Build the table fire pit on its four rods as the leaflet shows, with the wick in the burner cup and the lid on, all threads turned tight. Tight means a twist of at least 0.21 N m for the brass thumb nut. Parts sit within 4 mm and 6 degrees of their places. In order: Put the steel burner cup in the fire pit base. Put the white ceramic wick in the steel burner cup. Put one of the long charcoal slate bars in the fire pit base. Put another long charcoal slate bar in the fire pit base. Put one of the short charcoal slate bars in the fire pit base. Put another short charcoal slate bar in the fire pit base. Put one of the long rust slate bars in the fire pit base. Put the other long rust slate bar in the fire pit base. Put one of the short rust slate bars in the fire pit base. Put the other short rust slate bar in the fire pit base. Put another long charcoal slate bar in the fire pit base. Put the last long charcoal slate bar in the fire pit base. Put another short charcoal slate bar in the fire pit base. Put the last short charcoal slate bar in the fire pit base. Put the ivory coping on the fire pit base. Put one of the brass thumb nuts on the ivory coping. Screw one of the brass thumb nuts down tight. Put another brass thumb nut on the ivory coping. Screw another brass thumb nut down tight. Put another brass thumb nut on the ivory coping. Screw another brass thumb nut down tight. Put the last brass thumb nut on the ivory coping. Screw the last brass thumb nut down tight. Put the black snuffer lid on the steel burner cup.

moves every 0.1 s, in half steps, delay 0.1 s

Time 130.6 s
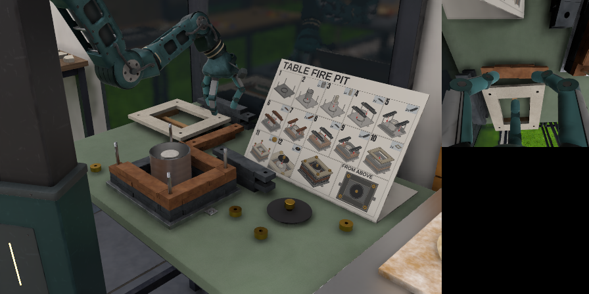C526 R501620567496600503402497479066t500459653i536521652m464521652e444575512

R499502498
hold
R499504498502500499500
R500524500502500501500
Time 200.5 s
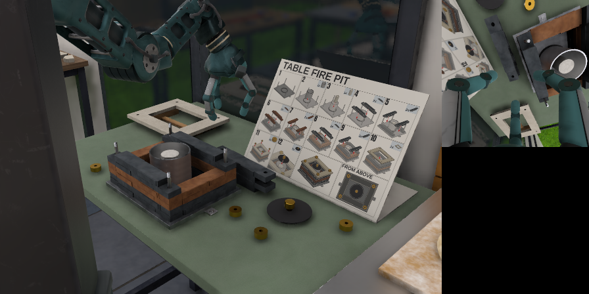C526 R507604516498600499400498508072t500455652i538522653m462522653e463556459

R533538471502418496500
R510560488502424496500
R496576500500436498500
R492576506500458500500
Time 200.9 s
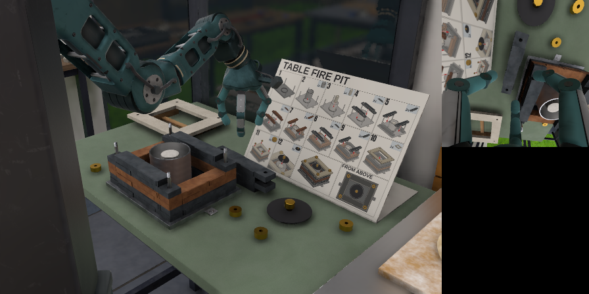C526 R515612510500600500412500453072t500455652i538522653m462522653e465566447

R494562504500480500500
R498534502
hold
hold
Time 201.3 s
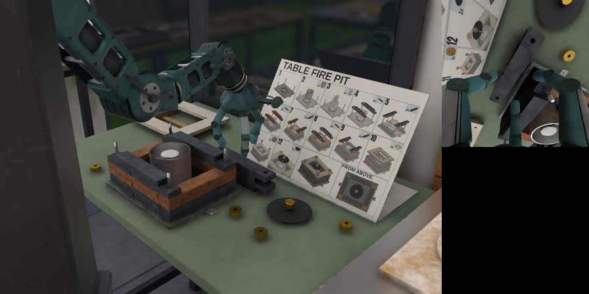C526 R514624510500600499423499436072t500455652i538522653m462522653e464567445

hold
hold
R500526500
R498552498
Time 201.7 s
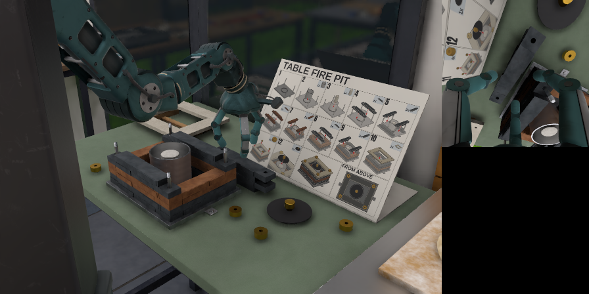C526 R514624510500600500423500436072t500455652i538522653m462522653e464567445

R498560498
R500550500t500503500i497498500m503498500
R502540502t500508500i493496500m508496500
R502530502t500512500i489494500m511494500
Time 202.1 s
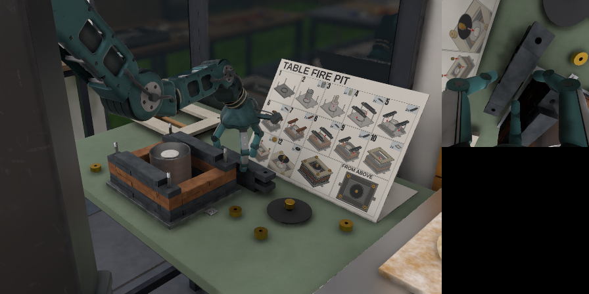C526 R514635510500600499423499437071t500456652i538522653m462522653e464567445

R504518502502502500500t500512500i489494500m511494500
Rt500512500i490494500m510494500
Rt500501499i497498498m504498498
Rt500505497i492495496m509495495
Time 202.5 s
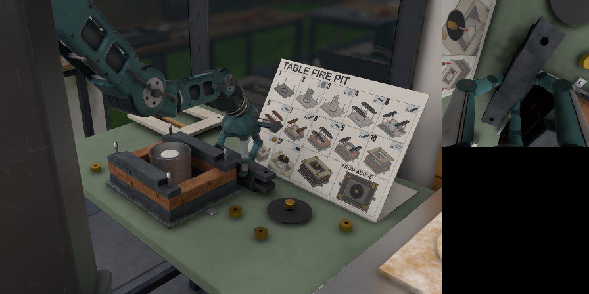C526 R515639511500600500422500437049t500467653i528516653m472516654e465566446

Rt500511495i486492493m515491492
Rm513492494
Rt500515495i488492495m512493496
Rt500516495i490493497m510493497
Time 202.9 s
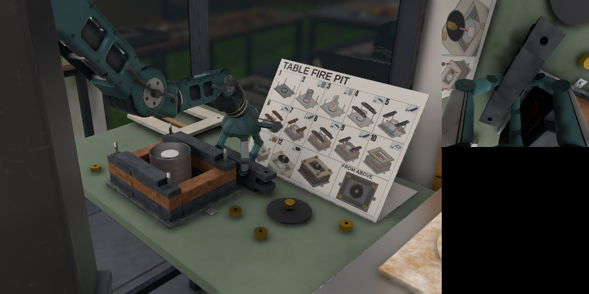C526 R515640511500600500422500437043t500466652i525514651m476514650e465566446

Rt500514496i491493497m509493497
Ri491493497m509493497
Ri491493496m509492496
Rt500515495i492492496m509492496
Ri492492496m508492496
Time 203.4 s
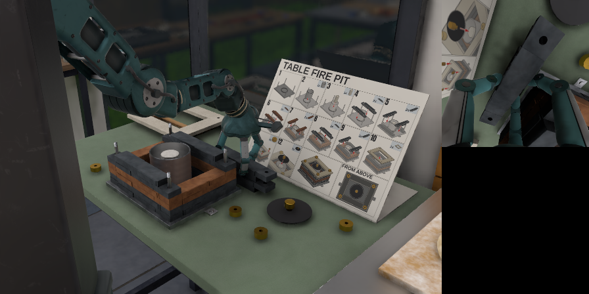C526 R515639511500600500422500437042t500466652i523513651m477513651e465566446

Ri493492496m508491496
R500498502i493491496m508491496
Ri493491496m507491496
R502498502i493491496m507490496
Ri494490496m507490496
Ri488493495m512493495
hold
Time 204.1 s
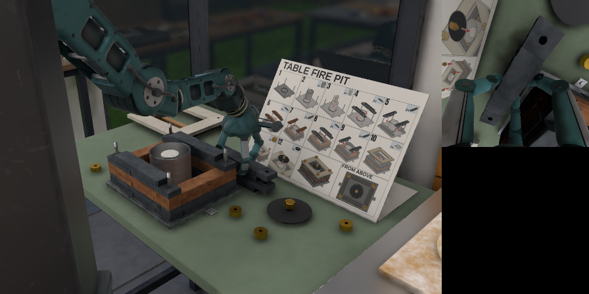C526 R515639511500600500422500437042t500466652i523513651m477513651e465565447

R500490500
R498474500
R500456500
R500442500
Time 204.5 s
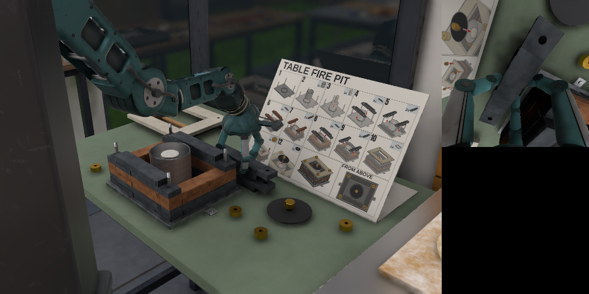C526 R515638511500600500422500437040t500465652i522513651m478513651e465566446

R498440498i490494495
R498448498
R498466500
R500482500
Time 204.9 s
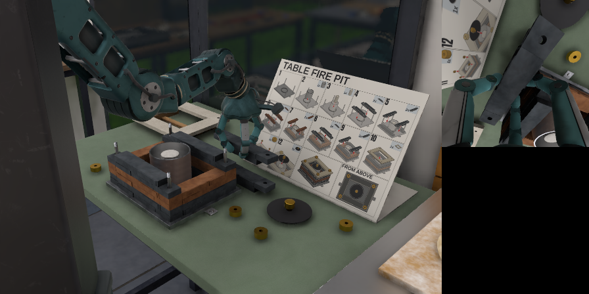C526 R515627511500600500422500437040t500465652i522513651m478513651e464567445

Ri491494496m510493495
hold
hold
Ri492494496m509493495
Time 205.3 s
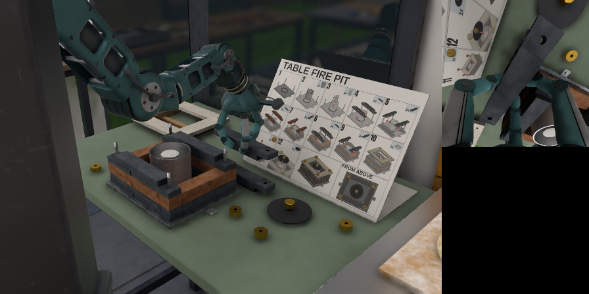C526 R515625511500600500422500437040t500465652i522512650m478512651e464567445

Ri492494496m509493495
Ri492494496m509493495 B507500505
Ri492493496m509493496 B520500513
Ri492493496m509493496 B535501523
R495502512i492493496m509493496 B548501532
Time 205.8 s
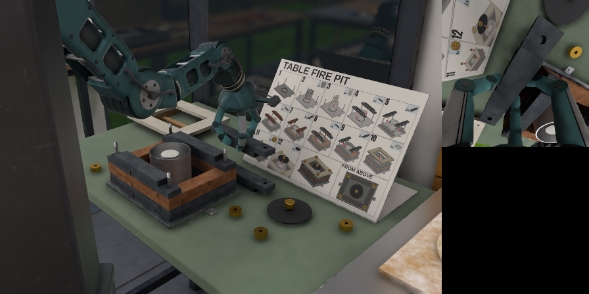C526 R512624516499600501423500436040t500465652i522513651m478512651e463567448

R495504514498498498500 B557502537
B563502541
R496498501 B564503542
B561502539
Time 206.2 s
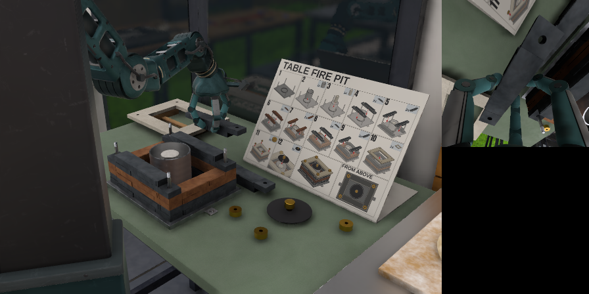C526 R493626549500600500432500427040t500465652i522512650m478512651e453567473

B554502534
Ri490494495m511494495 B545501528
B533501522
R503494495 B518501511
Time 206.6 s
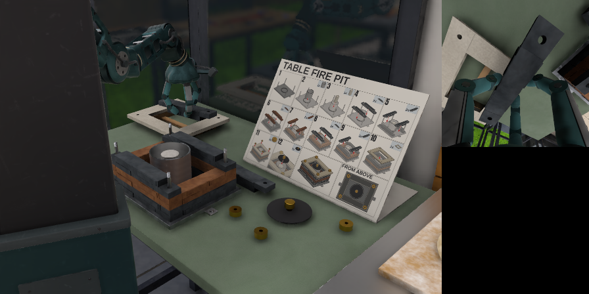C526 R473626575500600500439500421040t500465652i522512650m478512651e440567497

R506492493
hold
hold
hold
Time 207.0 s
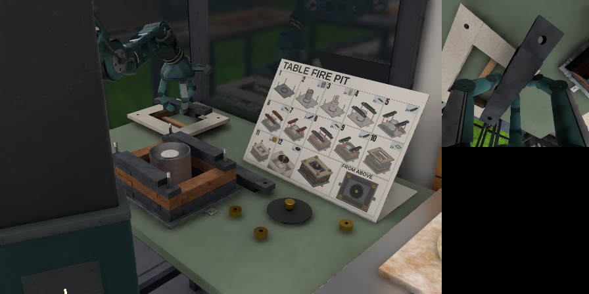C526 R471625577500600500440500420040t500465652i521512650m479512651e438567501

R497500503
hold
hold
hold
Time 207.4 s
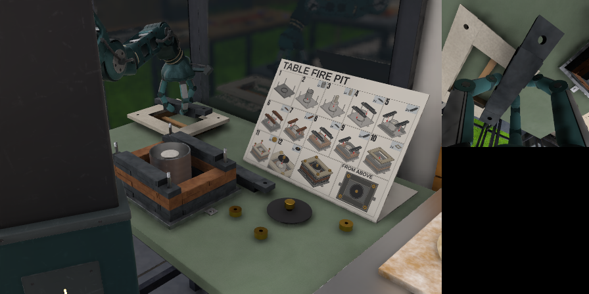C526 R471626578500600500440500420040t500465652i521512650m479512651e438567501

hold
hold
R497474489500506500500 B500500500
R497454474500514500500
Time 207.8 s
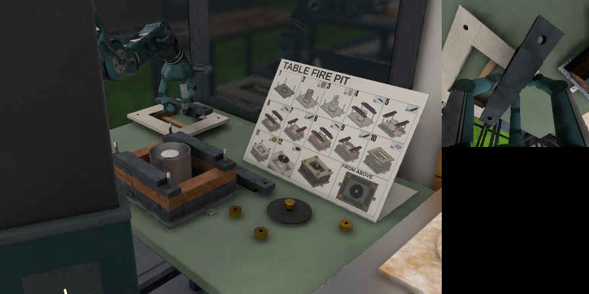C526 R471625577500600500440500420040t500465652i521512650m479512650e438567501

R508450442500524500500
R522460409500534500500
R528472389500540500500
R525480384500542500500
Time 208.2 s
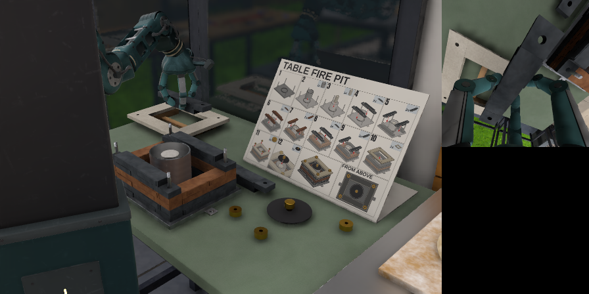C526 R474616564500600500425500433039t500465652i521512650m479512650e436572494

R519490385498544499500
R516494386498546499500
R512498385498550499500
R510498384498552499500
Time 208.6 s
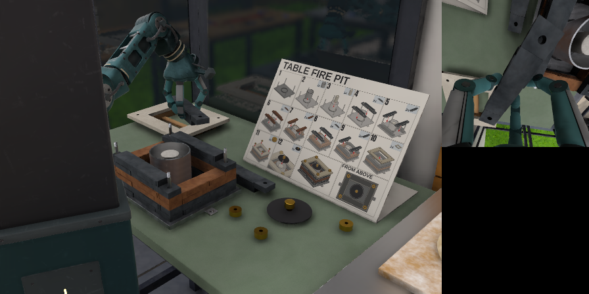C526 R478614540500600501408500460039t500465652i521512650m479512650e433579479

R509498382498556499500
R508498384500560500500
R508500386500566500500
R511500389498572499500
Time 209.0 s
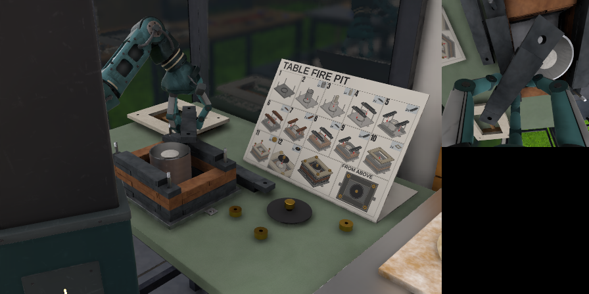C526 R479614516500600502400500500039t500465652i521512650m479512650e429583467

R515498396498574501500
R516498407498572501500
R516498421498566499500
R514498435496556499500
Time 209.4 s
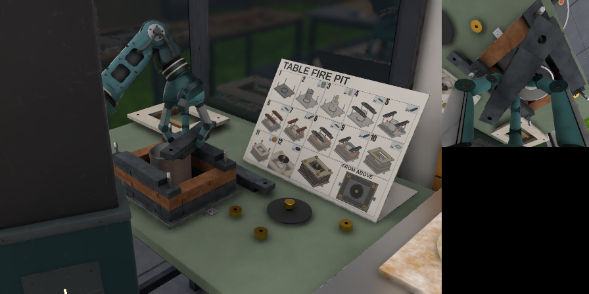C526 R482615496500600501413499549039t500465652i521512650m479512650e426584460

R512498451498544499500
R507498467498532499500
R503498482498516499500
R502498494
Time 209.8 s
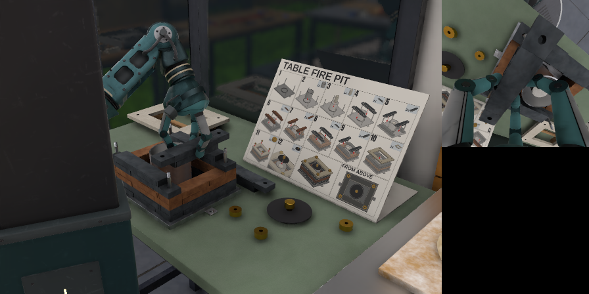C526 R484615487500600501430500571039t500465652i521512650m479512650e427584459

hold
hold
R507500496498500499500
R513504491
R515506492498502499500
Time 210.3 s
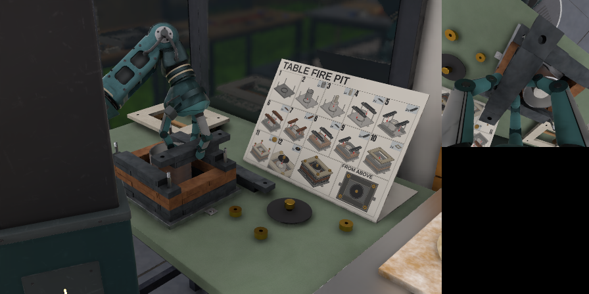C526 R485615486500600500431500573039t500465652i521512650m479512650e427584459

R512508493
R507508496
R503508497
R501508498
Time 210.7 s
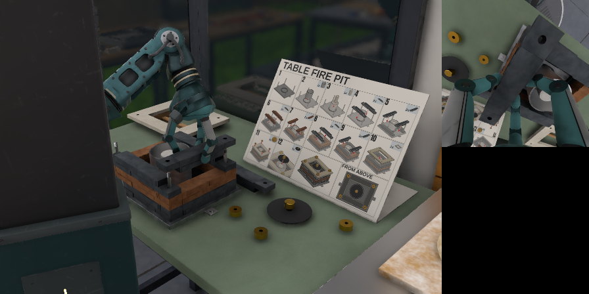C526 R488617485500600499432501573039t500465652i521512650m479512650e428584459

R500512500
R500514500
R500512500
R500506500
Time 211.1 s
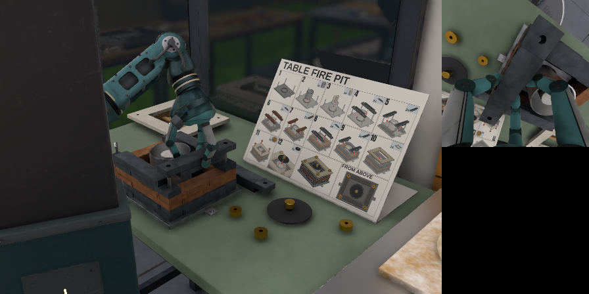C526 R488620485500600499432501573039t500465652i521512650m479512650e427584458

hold
hold
hold
R498502499
R498506499
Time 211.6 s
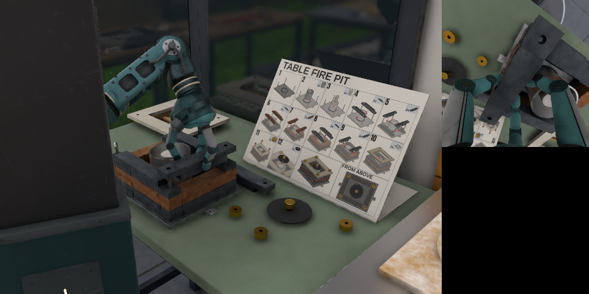C526 R488621485500600499432501573039t500465652i521512650m479512650e427584458

R498508499
R501508498
hold
hold
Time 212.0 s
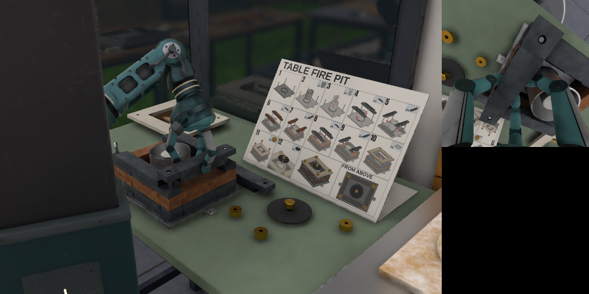C526 R488623485500600499432501573039t500465652i521512650m479512650e426584458

hold
R500500500
R501502498
R501506498
R501508498
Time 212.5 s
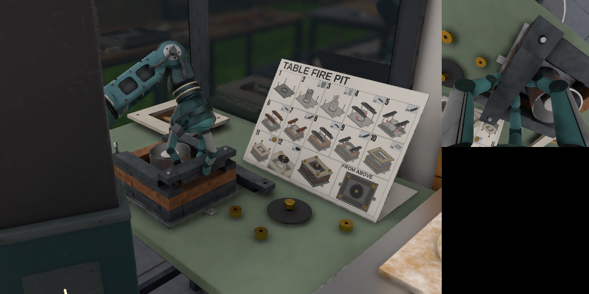C526 R488624485500600499432501573039t500465652i521512650m479512650e426584458

R501512498
R501514498
R501514498
R501516498t500512497i493496497m508495497
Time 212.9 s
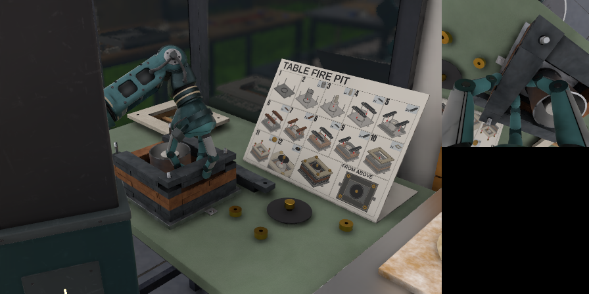C526 R488627485501600499432501573039t500465652i521512650m479512650e426584457

R501510498t500504499i498499499m503498499
Rt500499500i501500500m499500500
R501498498t500499500m499501500
Rt500499500i501501500m498501500
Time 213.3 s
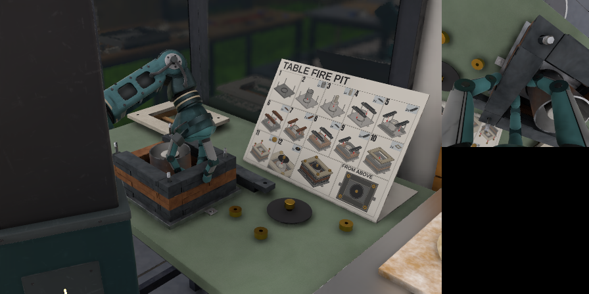C526 R488629485501600499432501573041t500464653i522513650m478512651e425584457

Rt500498500i502501500m498501500
Rt500495499i507504500m493504500
R501498498t500495500i511506501m489506501
Rt500498500i512507502m488507502
R500496500500498500500t500502500i507504501m493504501
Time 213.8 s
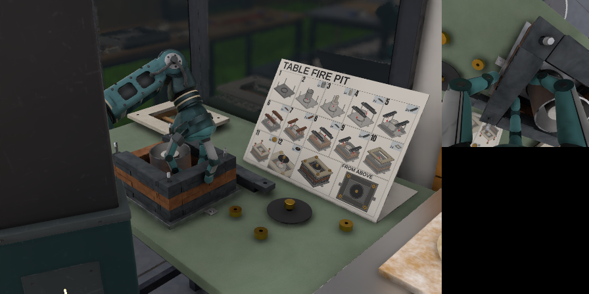C526 R488629484501600499432501573058t500458652i530518651m469518651e425584457

R499478502i502501501m498501501
R503456503501502498500
R519434514509510490500
R538426526518518482500t500498500i501501500m499501500
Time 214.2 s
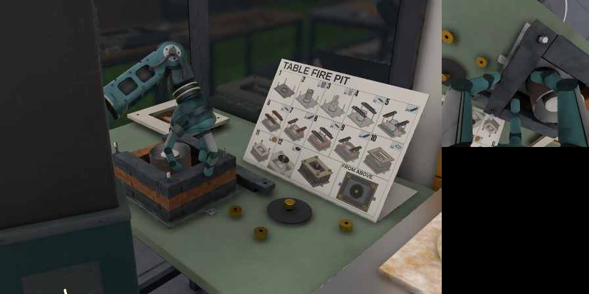C526 R489623485502600500432502574063t500460652i535520652m465520653e426584458

R563434535524528476500
R582450540528538475500
R595464538528546477500
R603472532526550482500
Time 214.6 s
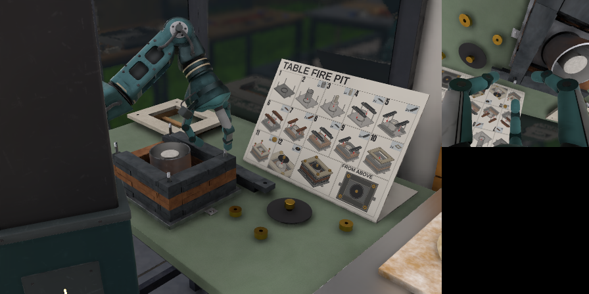C526 R503610492521597515450497587066t500459652i536521652m464521653e434583463

R609482519522552490500
R612488507520554497500
R611494497516556501500
R612498488516558503500
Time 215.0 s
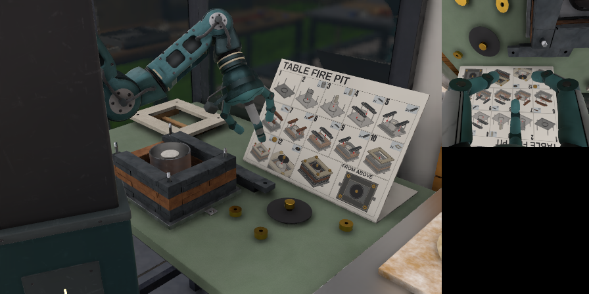C526 R523607496532593519481487597066t500459652i536521652m464521653e450577471

R611502482515558504500
R609504477515558506500
R596506471514558508500
R582508467514558510500
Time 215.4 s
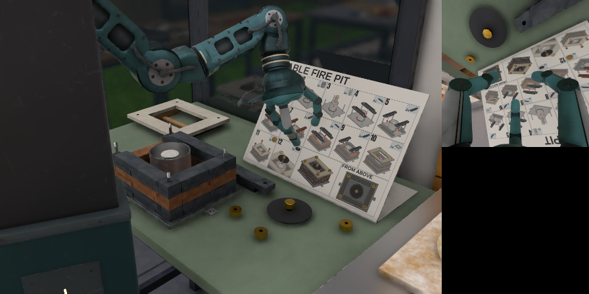C526 R546607493536592515522476595066t500459652i536521652m464521653e471564475

R557508469513558512500
R529508473514560517500
R504508485515564519500
R489506503518570516500
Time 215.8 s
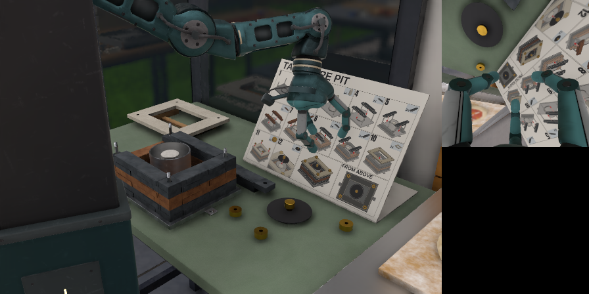C526 R559609486531594509565471570066t500459652i536521652m464521653e488546474

R480504519520574510500
R482504528521576508500
R487500532521578506500
R489498532520578510500
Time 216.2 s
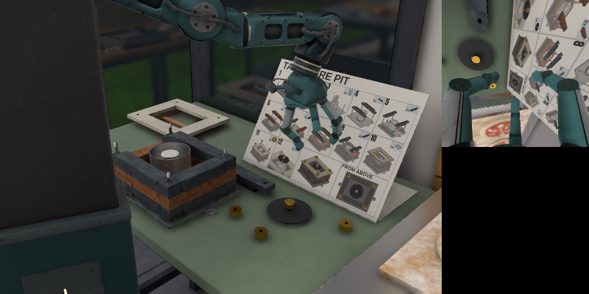C526 R556609490529596507593471523066t500459652i536521652m464521653e493538473

R485498529519578514500
R483494524518576518500
R473494521512576522500
R463492521509574527500
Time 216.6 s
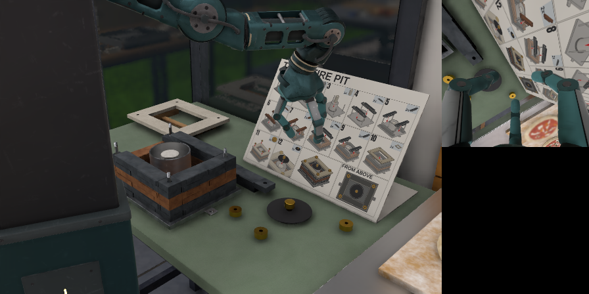C526 R553609496522597504592481466066t500459652i536521652m464521653e493538471

R451492525504574528500
R437494532503576526500
R425496543500578521500
R417498551501578513500
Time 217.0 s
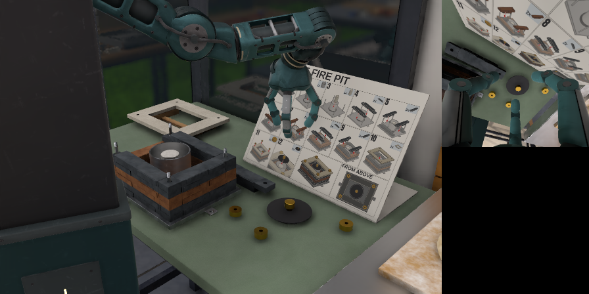C526 R542607502504600500563497423066t500459652i536521652m464521653e488547471

R412500554500580506500
R409504549499580502500
R412510539500580500500
R422516525500582500500
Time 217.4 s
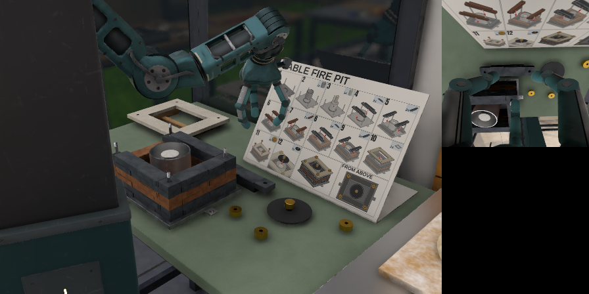C526 R524608512500600499512499401066t500459652i536521652m464521653e470566471

R438524511502582501500
R461534499502580501500
R481550488500578500500
R501572482500572500500
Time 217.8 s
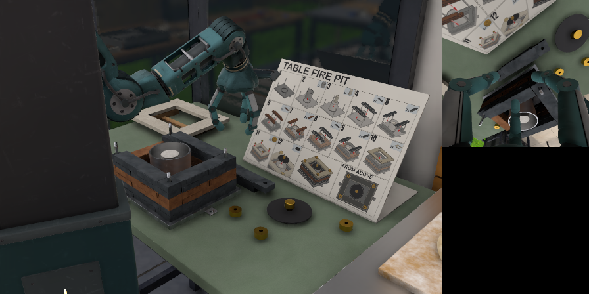C526 R512614514499600500456500410066t500459652i536521652m464521653e452577469

R512586481500558500500
R512580487500536500500
R506560493499516498500
R503532497
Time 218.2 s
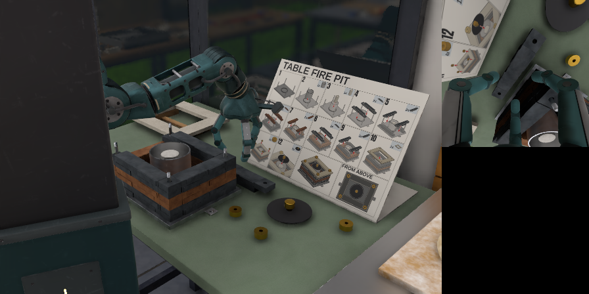C526 R514629511499600500427499432066t500459652i536521652m464521653e445580467

hold
R500500500
hold
R498506499502500501500
R496520499502502501500
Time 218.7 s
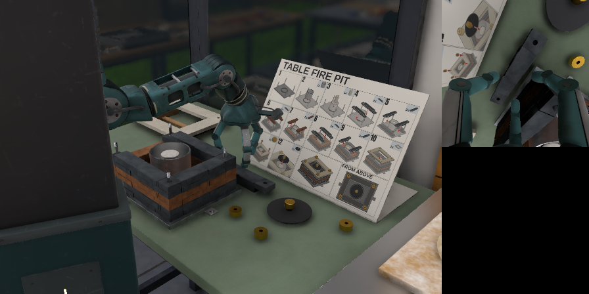C526 R514632510500600499427500432066t500459652i536521652m464521653e444580466

R496534499502504501500
R496542499
R498542499
R500538500
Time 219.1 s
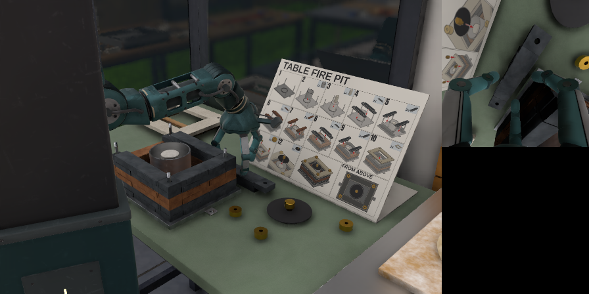C526 R514637510500600500425500433066t500459652i536521652m464521653e443580466

R500534500t500504500i497498500m504498500
R500528500t500509500i492495500m509495500
R500522500t500512500i490494500m511494500
Rt500512500i490494500m510494500
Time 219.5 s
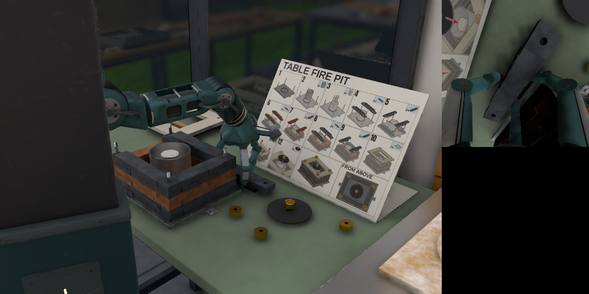C526 R514645510500600500425500433063t500461652i535520652m466520653e444580466

R502504501t500500499i498499499m503499498
Rt500504497i493496496m508495496
Rt500510495i487493494m514492493
Rt500512496i487492495
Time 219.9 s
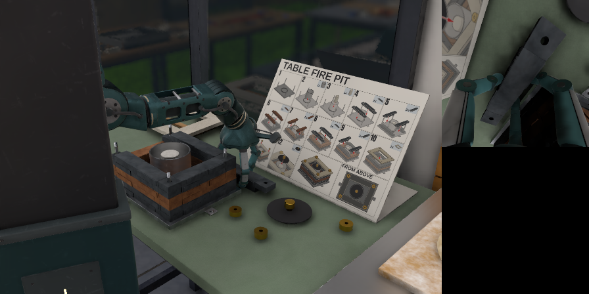C526 R514647510500600501425500433049t500467653i529516653m472516653e444580466

Rt500514496i487492496m513492495
Ri489493496m511493496
Ri490493496m510493496
Rt500514496i490493496m509493497
Ri490492496m509493497
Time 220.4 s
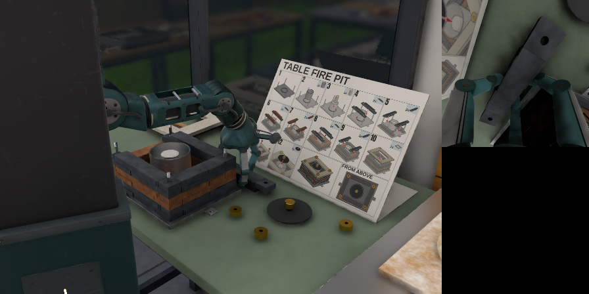C526 R514647510500600501425500433043t500467652i525514651m476514651e444580466

R499492502i490492496m509492497
R500474500i491492496m509492496
R502450501i492492496m508492496
R502416501t500515495i494492497m507492496
R496396501500498500500i494492497m507492496
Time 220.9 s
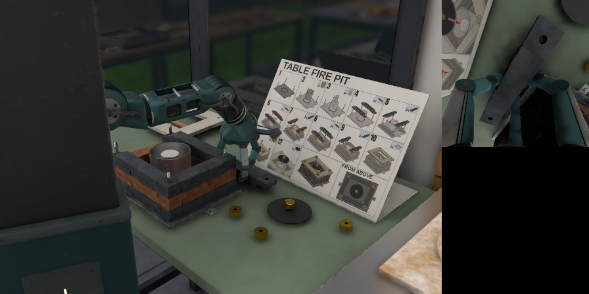C526 R514643510500600500425500433042t500466652i523513651m476514651e443580466

R484390506500488500500t500516495i494492497m507491497
R467400513500476500500i495491497m506491497
R441420523500456500500t500515495i495491497m506491497
R419442529500438500500i495491497m506490496
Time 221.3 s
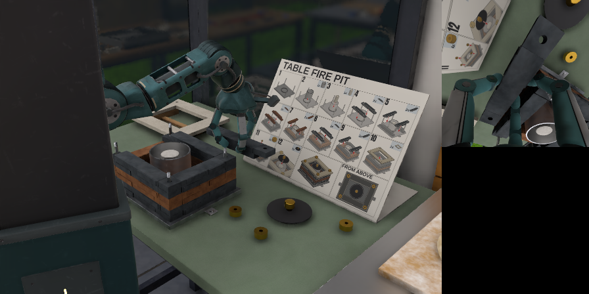C526 R511622512500600501431500427042t500466652i523513651m477514651e443580466

R407462527500430500500i489494495m512493494
R406474523500428500500
R405484518499426502500
R406490515499426502500
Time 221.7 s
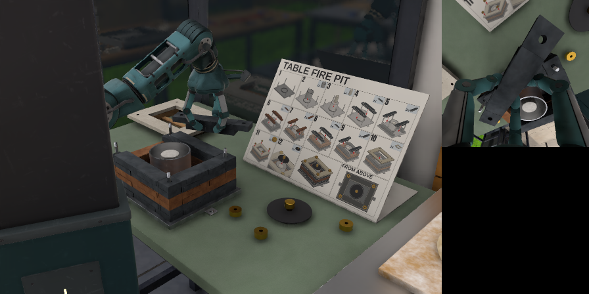C526 R493613517501600500471500404041t500466652i523513650m477513651e438582465

R408496509501426502500
R410498503501426502500
R411498497501428502500
R419498493500432500500
